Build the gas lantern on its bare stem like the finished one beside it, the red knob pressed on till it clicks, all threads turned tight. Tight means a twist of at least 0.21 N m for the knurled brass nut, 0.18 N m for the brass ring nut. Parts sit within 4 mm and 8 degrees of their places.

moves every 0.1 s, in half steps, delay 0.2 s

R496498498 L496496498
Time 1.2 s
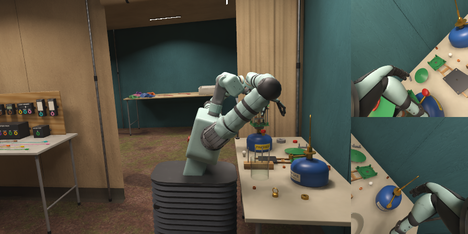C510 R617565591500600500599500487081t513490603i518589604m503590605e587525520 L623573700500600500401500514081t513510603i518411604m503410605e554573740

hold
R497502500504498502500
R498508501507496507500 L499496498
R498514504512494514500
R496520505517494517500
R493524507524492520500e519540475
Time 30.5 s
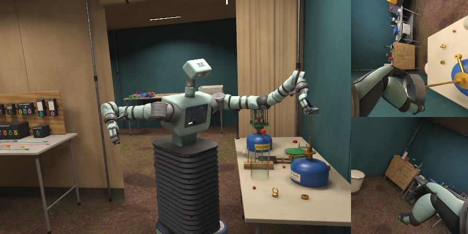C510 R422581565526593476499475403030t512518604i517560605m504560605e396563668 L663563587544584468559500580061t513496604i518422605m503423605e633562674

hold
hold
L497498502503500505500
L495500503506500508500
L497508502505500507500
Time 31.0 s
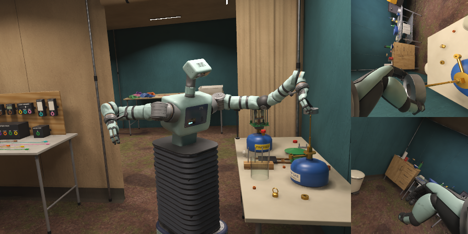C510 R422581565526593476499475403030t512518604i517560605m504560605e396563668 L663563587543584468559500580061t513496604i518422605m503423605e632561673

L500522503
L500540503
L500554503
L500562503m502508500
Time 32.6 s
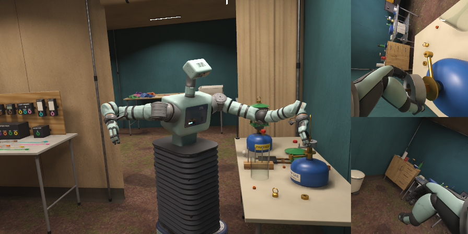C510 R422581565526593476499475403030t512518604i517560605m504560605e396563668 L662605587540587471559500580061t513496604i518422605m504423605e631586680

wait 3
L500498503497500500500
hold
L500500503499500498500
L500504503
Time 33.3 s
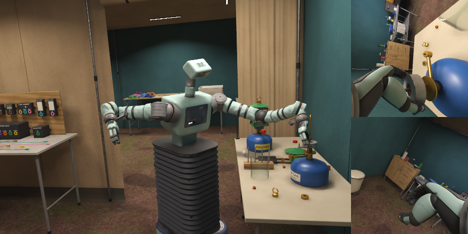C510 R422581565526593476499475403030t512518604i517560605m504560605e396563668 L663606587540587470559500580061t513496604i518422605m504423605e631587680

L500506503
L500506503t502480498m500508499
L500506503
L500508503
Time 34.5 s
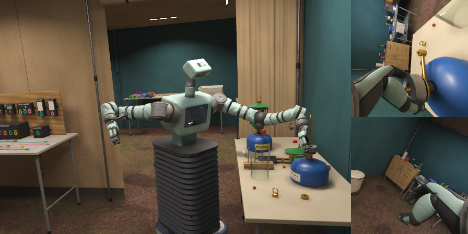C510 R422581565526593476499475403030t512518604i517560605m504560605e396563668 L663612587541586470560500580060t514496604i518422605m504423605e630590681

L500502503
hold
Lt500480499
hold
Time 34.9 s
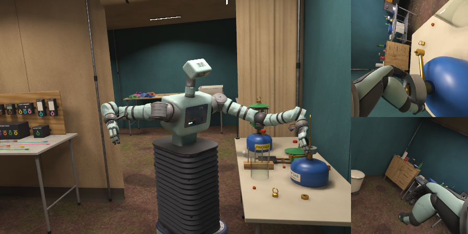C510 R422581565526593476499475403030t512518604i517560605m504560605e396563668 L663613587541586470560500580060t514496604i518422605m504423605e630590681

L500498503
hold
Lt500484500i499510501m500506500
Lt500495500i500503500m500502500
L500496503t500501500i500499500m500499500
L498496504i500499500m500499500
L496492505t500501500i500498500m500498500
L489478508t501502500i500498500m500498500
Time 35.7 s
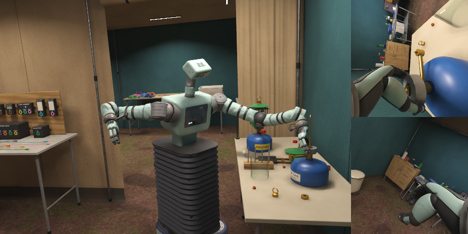C510 R422581565526593476499475403030t512518604i517560605m504560605e396563668 L662613587541586470559500580064t513498604i518421605m503422605e630590681

L480462514500498500500t501507500i500495500m500495500
L475450517501486504500t500507500i500496500m500495500
L471442518503472508500t500504500i500499500m500497500
L473436517505462511500i500502500m500501500e509480503
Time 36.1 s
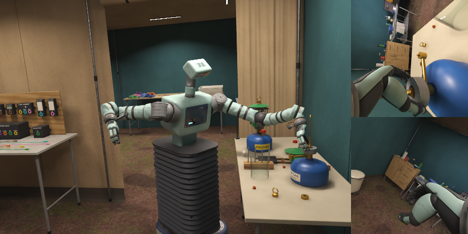C510 R422581565526593476499475403030t512518604i517560605m504560605e396563668 L660608589541587471558500582073t513502604i518416605m503418605e631589684

L474436516506456513500t500499500
L476438514506454515500m500501500
L479438515503454515500
L480440514501452516500
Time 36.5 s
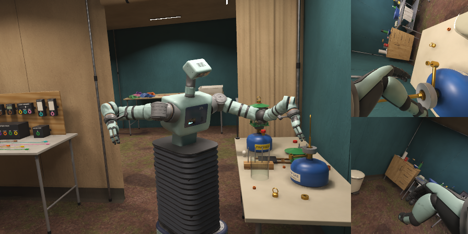C510 R422581565526593476499475403030t512518604i517560605m504560605e396563668 L653595593540591487531500595074t513504604i518418605m503418605e634583685

L480442514501452516500
L483442514499454516500
L485444513499454516500
L484444511499454516500
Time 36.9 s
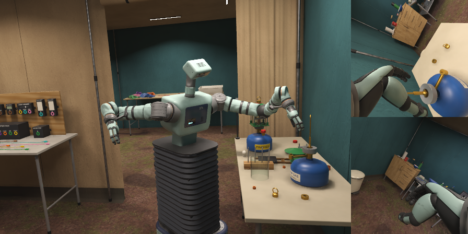C510 R422581565526593476499475403030t512518604i517560605m504560605e396563668 L649582596531595501495500600074t513504604i518418605m503418605e635574682

L486442512496452515500
L488440511493452515500
L492440506492454513500
L502442496492454513500
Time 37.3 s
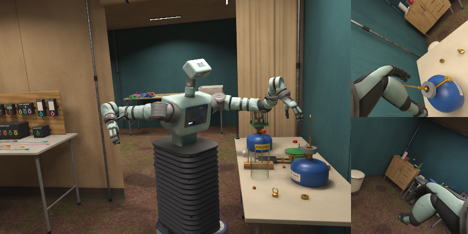C510 R422581565526593476499475403030t512518604i517560605m504560605e396563668 L646570599519598508460500591074t513504604i518418605m503418605e635564679

L512446486492454513500
L528452478491454511500
L540458477489456508500
L542466480489464505500
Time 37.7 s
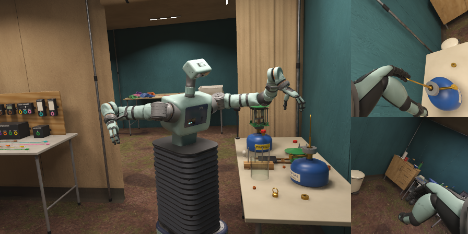C510 R422581565526593476499475403030t512518604i517560605m504560605e396563668 L647558596506600506430500572074t513504604i518418605m503418605e631552672

L537474486492472503500
L527482493494480502500
L517488496496488501500
L509494499
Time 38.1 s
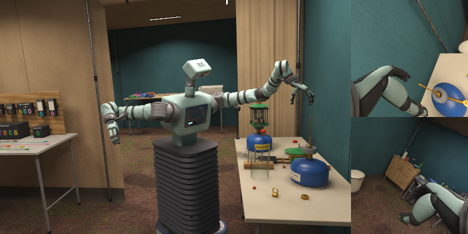C510 R422581565526593476499475403030t512518604i517560605m504560605e396563668 L655552592500600501414500551074t513504604i518418605m503418605e627546667

hold
hold
hold
B499501500
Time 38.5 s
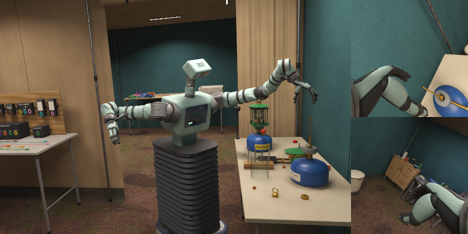C510 R422581565526593476499475403030t512518604i517560605m504560605e396563668 L657551591500600500412500548074t513504604i518418605m503418605e626545666

B494507501
B485518503
B475529504
B469536505
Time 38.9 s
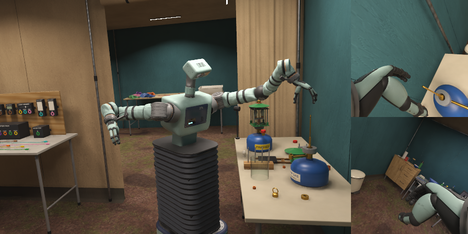C510 R423582567526594477500476403030t512518604i517560605m504560605e398563673 L657552594500600501412500548074t513504604i518418605m503418605e627545671

B468538505
B472533504
B480523503
B490511502
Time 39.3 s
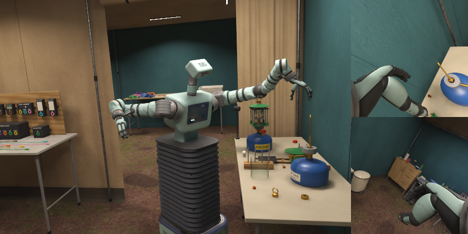C510 R429580591526593475501474403030t512518604i517560605m504560605e402563692 L664551621500600499412501547074t513504604i518418605m503418605e631545693

hold
hold
hold
hold
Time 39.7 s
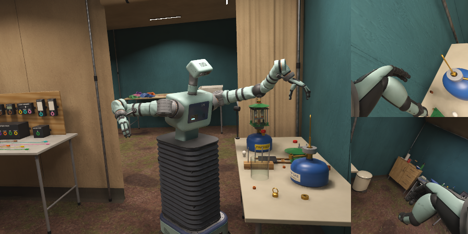C510 R430581591527593476501475403030t512518604i517560605m504560605e402563694 L664552622500600500411500546074t513504604i518418605m503418605e632545697

hold
hold
hold
hold
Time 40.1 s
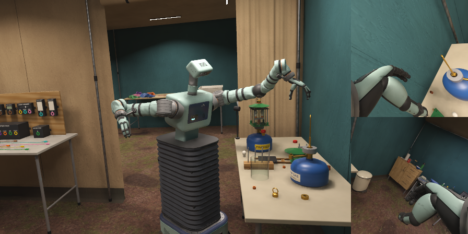C510 R430581592527593476501475403030t512518604i517560605m504560605e402563695 L664551623500600500411500546074t513504604i518418605m503418605e632545697

hold
L509486520500502503500
L521474541500502507500
L534464559500504510500
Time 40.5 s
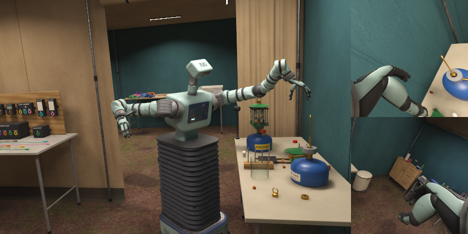C510 R430581591527593476502475403030t512518604i517560605m504560605e402563695 L665550624499600500412500547074t513504604i518418605m503418605e633545698

L543454572499506513500
L548446583500506514500
L551444591501506516500
L551448598500506517500
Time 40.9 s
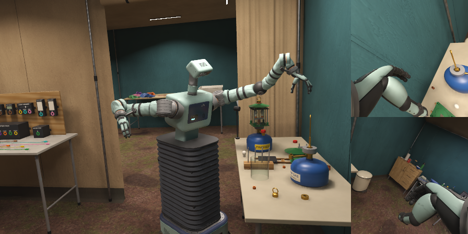C510 R430581592527593476502475403030t512518604i517560605m504560605e402563695 L674541639490599500414491550074t513504604i518418605m503418605e636540706

L548456603499504516500
L544466608498504514500
L542476612498504514500
L538484615496502512500
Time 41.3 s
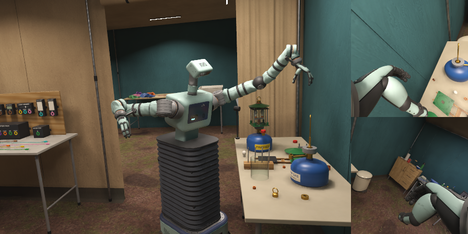C510 R430581592527593476502475403030t512518604i517560605m504560605e402563695 L684532661477597499418481554074t513504604i518418605m503418605e638532715

L533490618495502511500
L529496619495502511500
L526502618494500509500
L525512617495498506500e510512578
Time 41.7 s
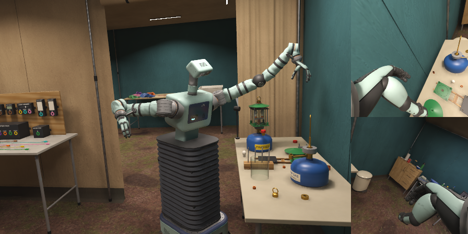C510 R430581592527593476502475403030t512518604i517560605m504560605e402563695 L692530686469595496421476556074t513504604i518418605m503418605e641531729

L524520615496498505500
L523534610495498503500
L523550603496498501500
L524566593497496500500
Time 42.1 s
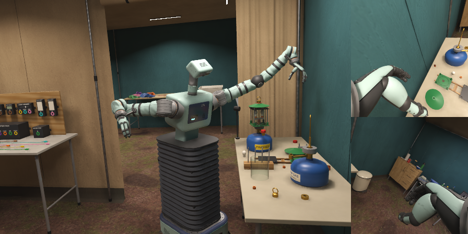C510 R430581592527593476502475403030t512518604i517560605m504560605e402563695 L697535711465593491421476556074t513504604i518418605m503418605e643535746

L522578584497496500500
L521586573498496497500
L520592564498496494500e484556575
L517600556500494493500e480560570
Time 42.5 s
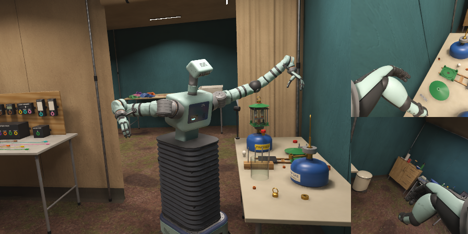C510 R430581592527593476502475403030t512518604i517560605m504560605e402563694 L703552730466593488419478555074t513504604i518418605m503418605e641547765

L516606547501494492500
L516610540503496491500
L515610536502496489500
L515612531504494488500
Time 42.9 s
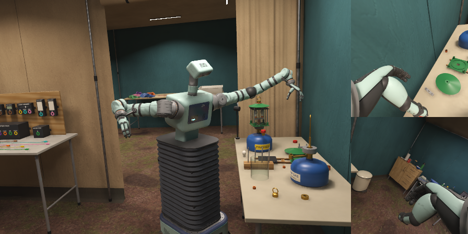C510 R430581592526593476502475403030t512518604i517560605m504560605e402563694 L708576740473595487416484552074t513504604i518418605m503418605e637560778

L513612530505494487500
L513612525507496485500
L512612524508498487500
L512612524508498487500
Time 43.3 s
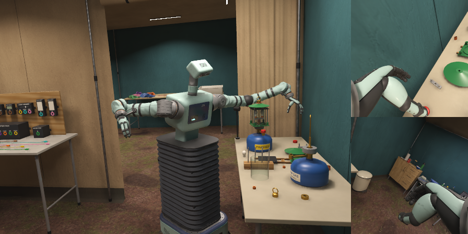C510 R430581592526593476502475403030t512518604i517560605m504560605e402563694 L712602747484598489413491549074t513504604i518418605m503418605e632577784

L513612522510498486500
L512608521510498486500
L511604519510498486500e481558484
L509588516508498490500
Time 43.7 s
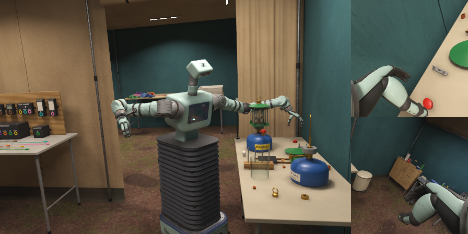C510 R430581592526593476502475403030t512518604i517560605m504560605e402563694 L715627752494600495412497547074t513504604i518418605m503418605e628591784

L505568511504500492500
L502546506504500495500
L501524502
L500508500
